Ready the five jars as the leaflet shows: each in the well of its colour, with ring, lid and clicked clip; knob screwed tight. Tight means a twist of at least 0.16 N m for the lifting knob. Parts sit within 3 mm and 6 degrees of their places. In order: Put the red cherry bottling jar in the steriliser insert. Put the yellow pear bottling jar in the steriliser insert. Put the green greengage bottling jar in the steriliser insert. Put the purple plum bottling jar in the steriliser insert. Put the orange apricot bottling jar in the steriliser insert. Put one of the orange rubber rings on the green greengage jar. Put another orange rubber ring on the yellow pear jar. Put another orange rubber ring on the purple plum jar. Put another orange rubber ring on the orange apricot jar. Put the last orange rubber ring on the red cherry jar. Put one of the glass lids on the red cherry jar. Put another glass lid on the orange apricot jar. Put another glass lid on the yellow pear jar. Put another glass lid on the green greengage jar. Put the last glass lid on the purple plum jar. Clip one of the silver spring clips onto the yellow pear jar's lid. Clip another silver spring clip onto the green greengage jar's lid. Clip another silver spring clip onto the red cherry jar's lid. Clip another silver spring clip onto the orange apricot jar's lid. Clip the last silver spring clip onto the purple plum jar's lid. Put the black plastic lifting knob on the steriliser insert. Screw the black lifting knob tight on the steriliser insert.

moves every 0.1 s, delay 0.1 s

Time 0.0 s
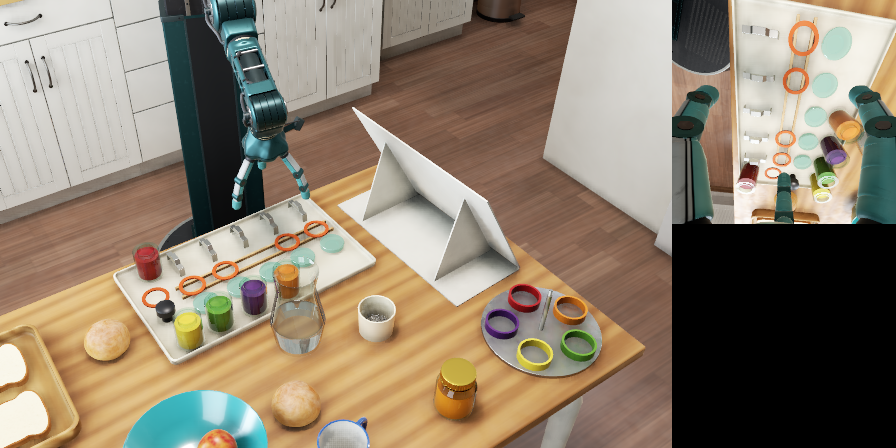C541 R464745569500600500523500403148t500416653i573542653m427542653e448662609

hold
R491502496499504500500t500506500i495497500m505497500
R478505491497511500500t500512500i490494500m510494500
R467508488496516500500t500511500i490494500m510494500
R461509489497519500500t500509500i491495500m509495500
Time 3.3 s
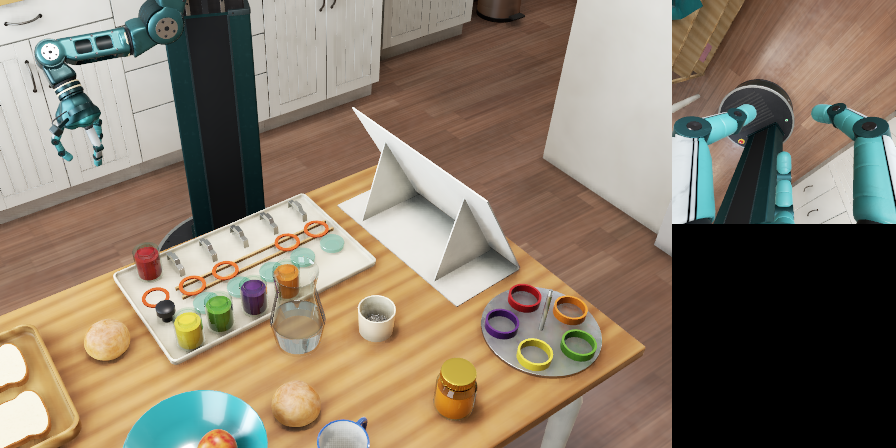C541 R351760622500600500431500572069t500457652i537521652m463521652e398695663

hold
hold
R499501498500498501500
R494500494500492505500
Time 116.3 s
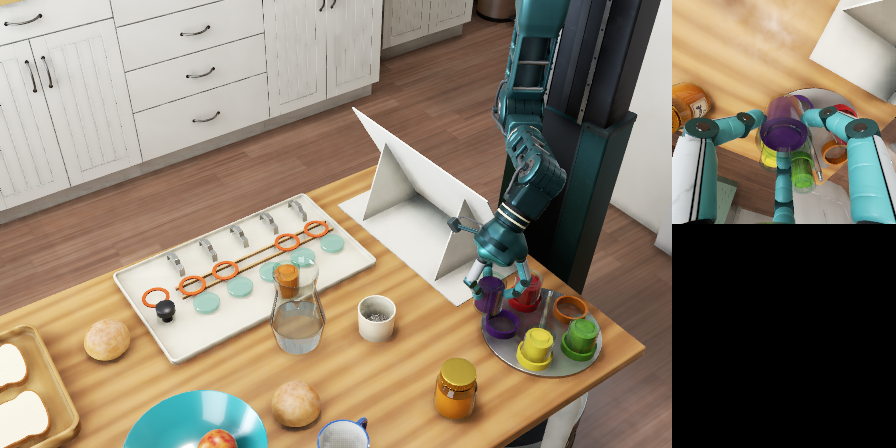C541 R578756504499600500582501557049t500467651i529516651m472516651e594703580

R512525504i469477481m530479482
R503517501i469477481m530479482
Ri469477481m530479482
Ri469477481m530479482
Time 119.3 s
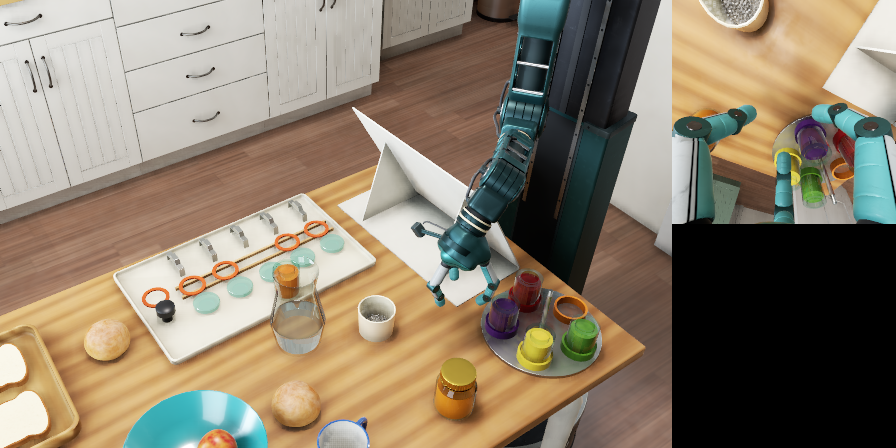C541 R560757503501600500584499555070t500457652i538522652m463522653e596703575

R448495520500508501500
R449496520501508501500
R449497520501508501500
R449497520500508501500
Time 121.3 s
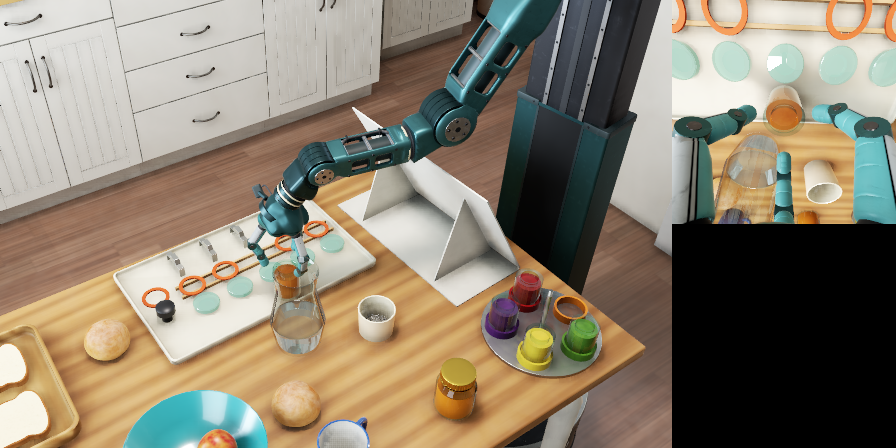C541 R475762531500600500599500513070t500457652i538522652m463522653e554692555

R500526500
R500522500
R500513500
hold
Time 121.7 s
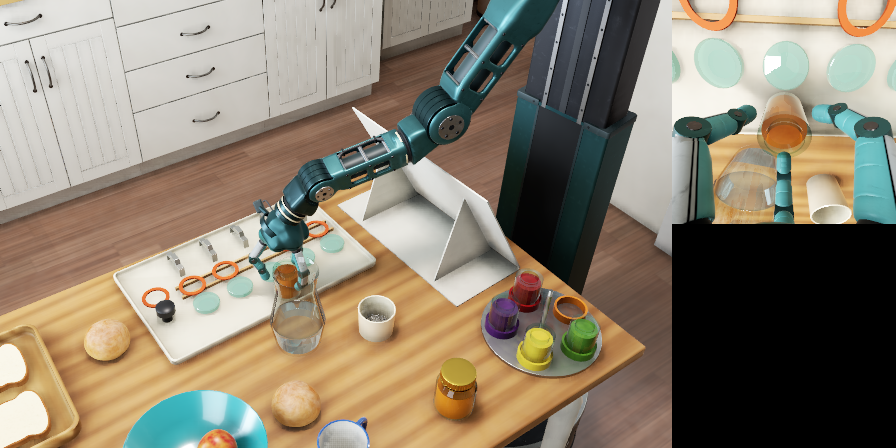C541 R475772531501600500599500513070t500457652i538522652m463522653e551690554

hold
hold
Rt500502501i498499501m503498500
R500501500t500508501i493496501m507496500
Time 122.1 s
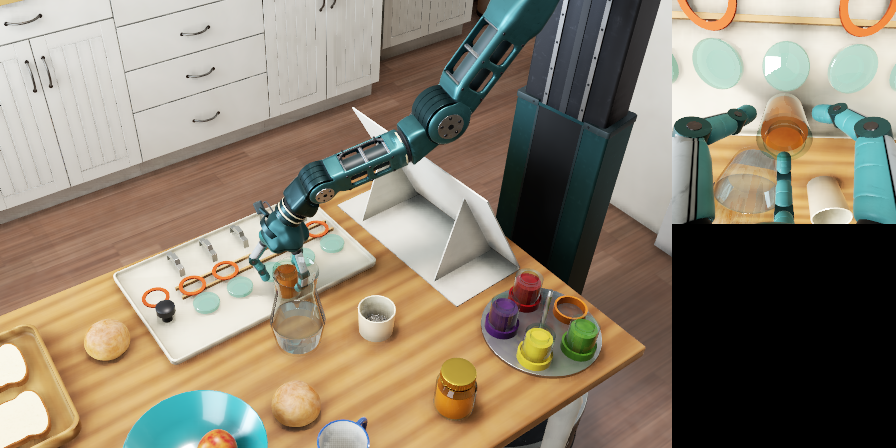C541 R475773531500600500599500513070t500457652i538522652m463522653e550690553

Rt500512500i490494500m511494500
Rt500511500i489494500m510494500
Ri495497500m505497500
R500498500t500507498i493496498m507496498
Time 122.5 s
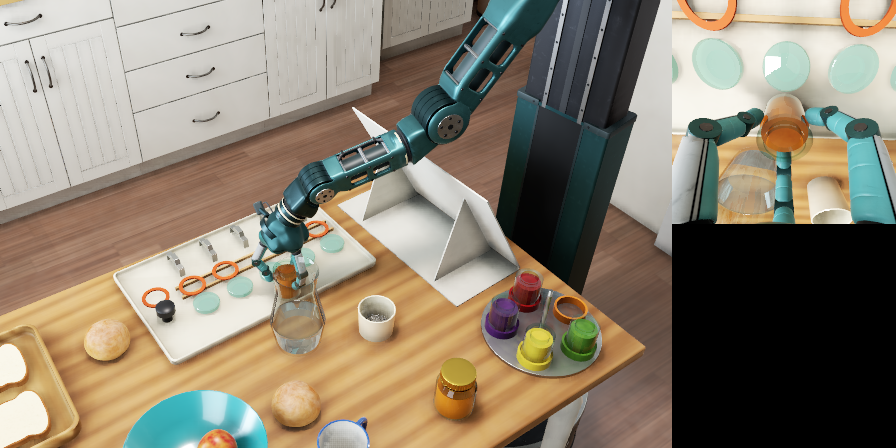C541 R475773531500600500599500513052t500466653i531518653m471517653e550690553

R501489500t500518493i479488490m521488490
R503478499t500527487i468481482m532481481
R516469496500498501500t500526489i469482484m531482483
R531468493500495500500t500526488i469482483
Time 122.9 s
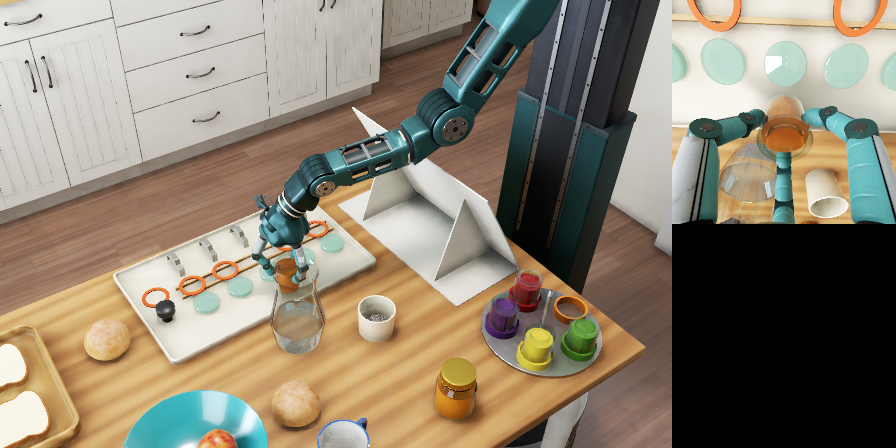C541 R476767530500600500599500513049t500468653i529517652m472516652e553692554

R542471490500494500500t500528487i466481481m533481481
R546475487500494500500
R548480485500494499500i466480480m534481480
R547482484500494499500i465480480
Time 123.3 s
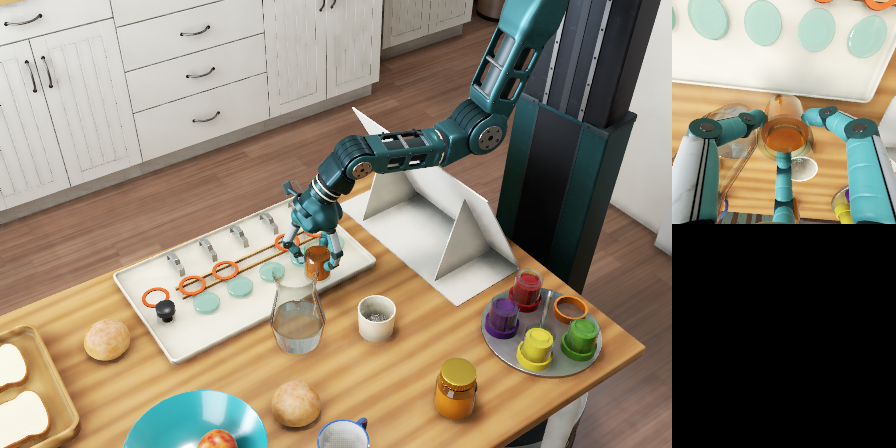C541 R494755526499600500598501522049t500468652i529517652m472516652e570699558

R548485483500494499500
R549487482500493499500t500529487m534480480
R550488482500493499500
R550489482500493499500
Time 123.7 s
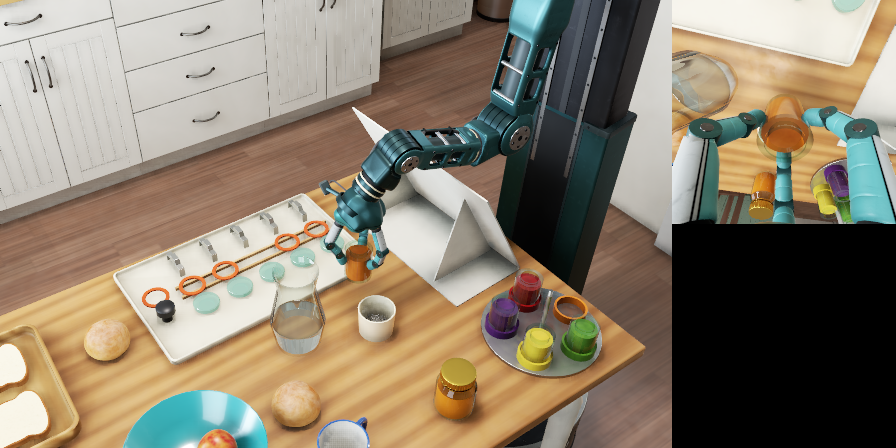C541 R512750520499600500596501530049t500468652i529517652m472516652e584703562

R550490481500494499500
R549491481500494500500
R549491481500493500500
R550491481500493499500
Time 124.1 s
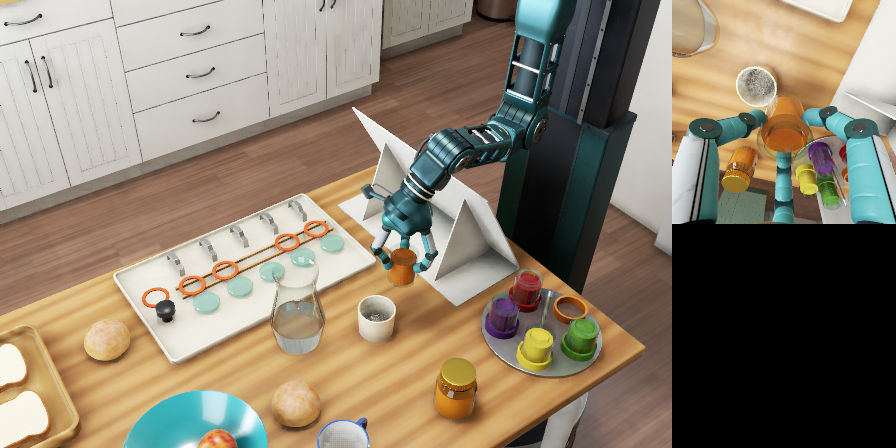C541 R536745512499600500592501540049t500468652i529517652m472516652e593703568

R550492481500493499500
R550492482500493499500
R550492483500493499500
R551493485500493499500
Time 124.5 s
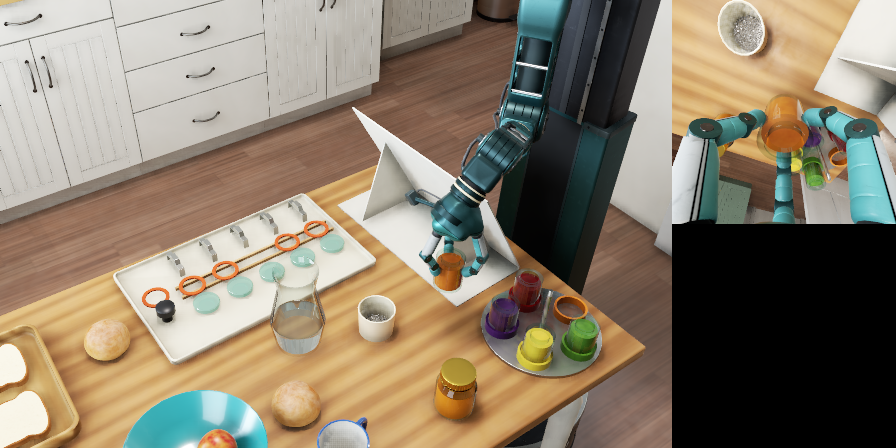C541 R557741505499600500587501549049t500468652i529517652m472516652e595703573

R552494492500493499500
R553494499500492499500
R553495507500492499500
R552496512500492499500
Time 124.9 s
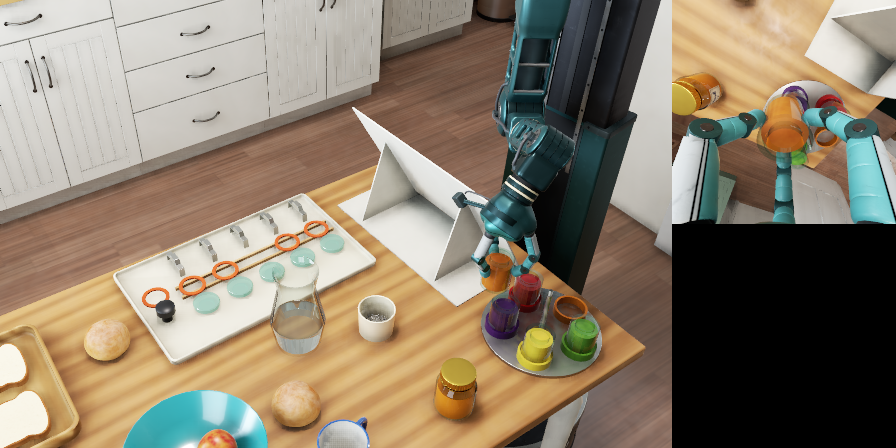C541 R577739503499600500582501557049t500468652i529517652m472516652e594703575

R552498515500492499500
R551501515500492499500
R549509515500492499500
R547518513501493499500
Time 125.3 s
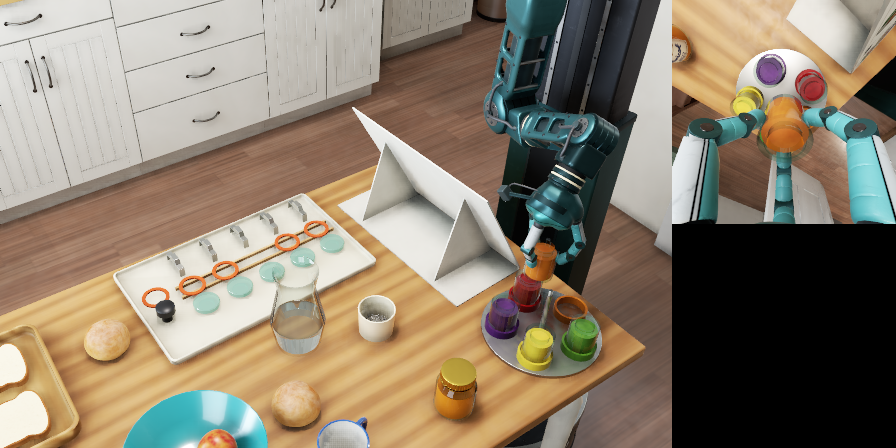C541 R601738510499600499574501567049t500468652i529517652m472516652e590703579

R542529510501493499500
R535538507500494499500
R527544505500495499500
R521544503500496499500
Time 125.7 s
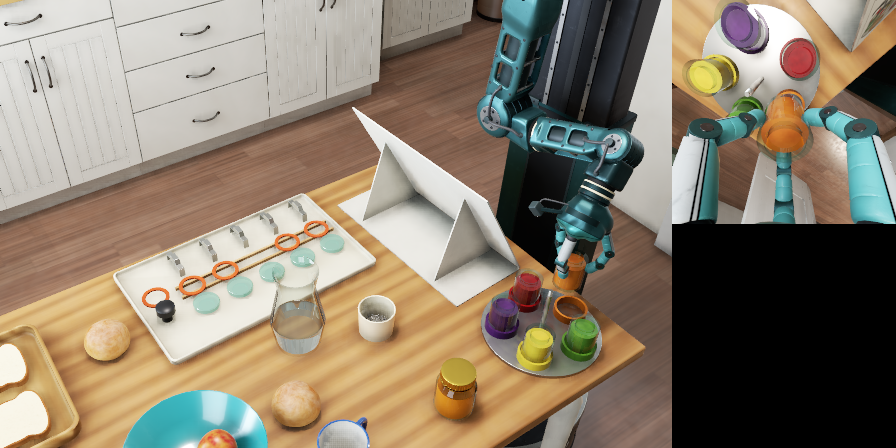C541 R617752515499600500568501574049t500468652i529517652m472516652e586703577

R513537501
R506527500
R501514500500499500500
hold
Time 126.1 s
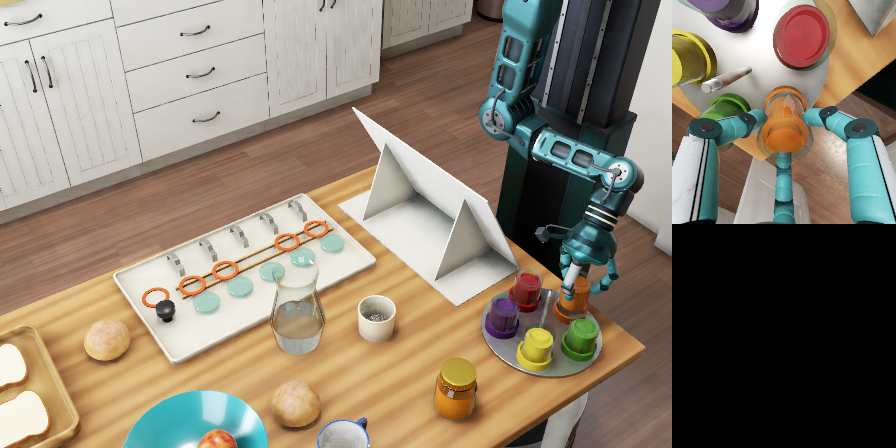C541 R622765515500600500566500575049t500468652i529517652m472516652e587703575

hold
hold
R501506501
R502514501
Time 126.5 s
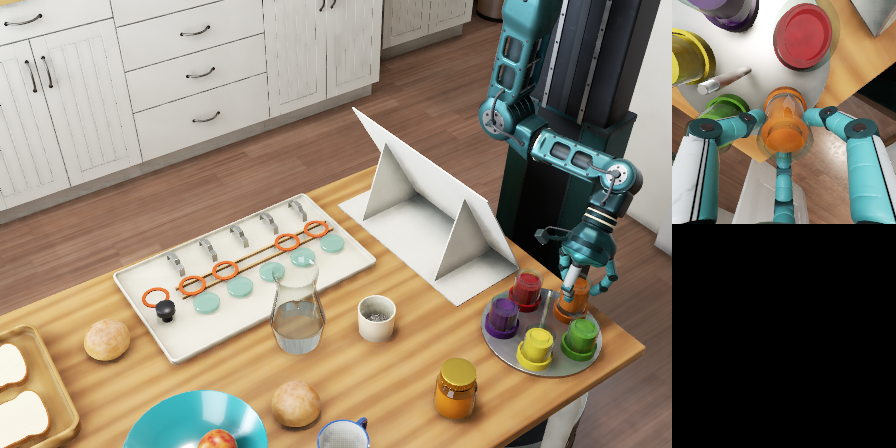C541 R622767515500600500565501576049t500468652i529517652m472516652e587703575

R501515501500500499500
R500512500
R500506500
hold
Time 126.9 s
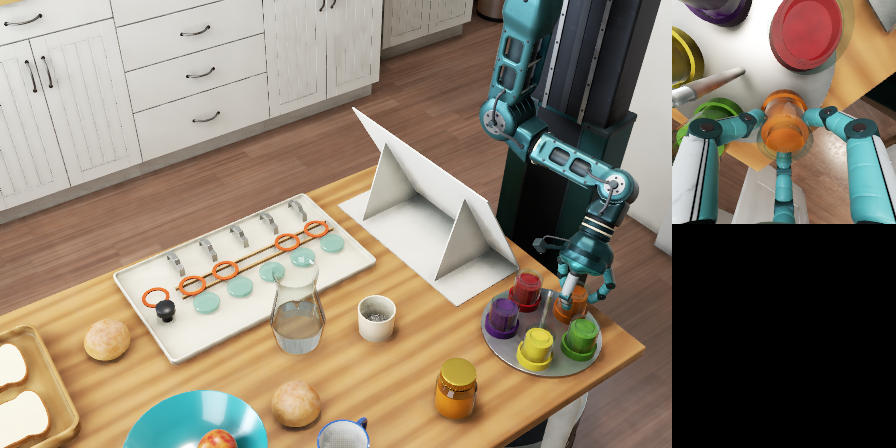C541 R622772516500600500565500576049t500468652i529517652m472516652e587703575

hold
R500501500t500522491i473485487m527485487
R500500500t500508498i490494497m510495497
Rt500499500i500500501m500500501
R500497500t500499500i501501500m499500500
R500487500t500499500i501501500m499501500
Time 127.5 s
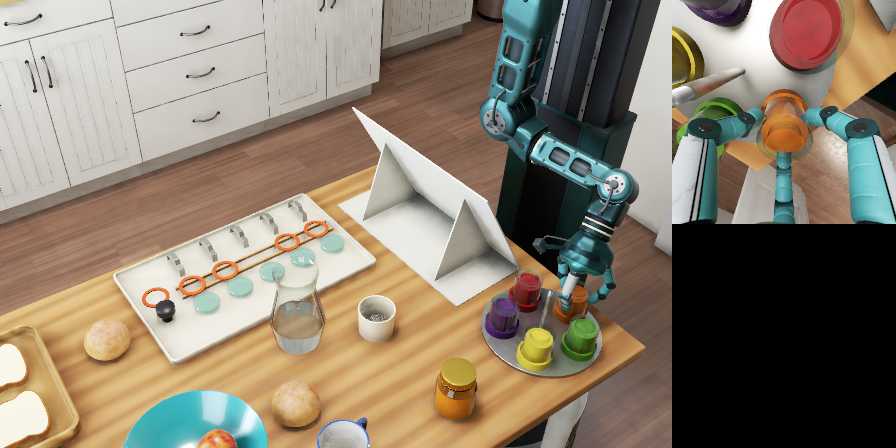C541 R622772516500600500565500576052t500466653i531518653m470517653e587703575

R499475500500501500500t500499499i501501499m499501499
R494463499500504500500t500495499i503502499m496502499
R486457496500508501500t500495500
R473462491500512501500i502501500
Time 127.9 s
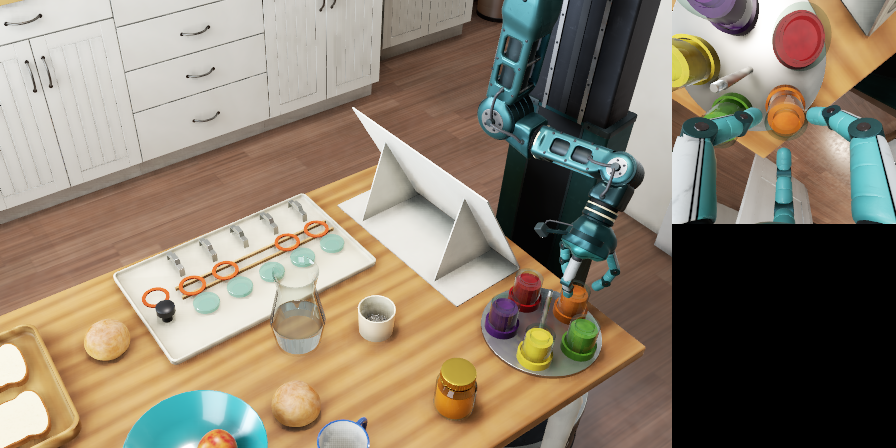C541 R621760515501600500568500573058t500463652i533519652m468519652e587703576

R461471486501516500500m499501500
R453483482501518500500
R450492480500519501500
R449498481500519501500
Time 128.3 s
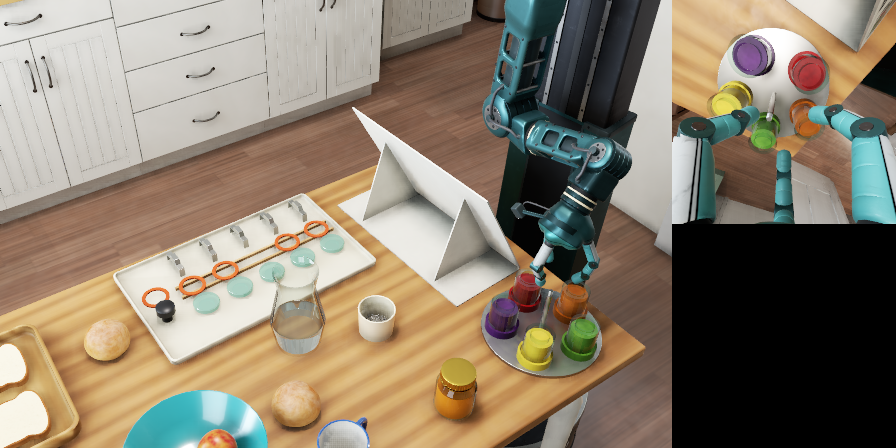C541 R607750510501600500581499559062t500461653i534520652m466520652e589703577

R450500483500519501500
R452500488500519501500
R453501493500519501500
R455501498500519502500
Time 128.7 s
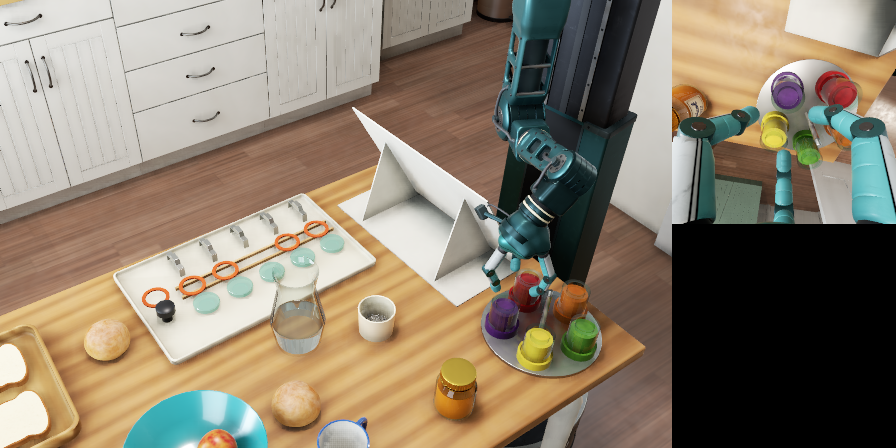C541 R584749502501600500595499531062t500461653i534520652m466520652e593703573

R457501502500519502500
R459501505500519501500
R459502507500519501500
R459502512500519501500
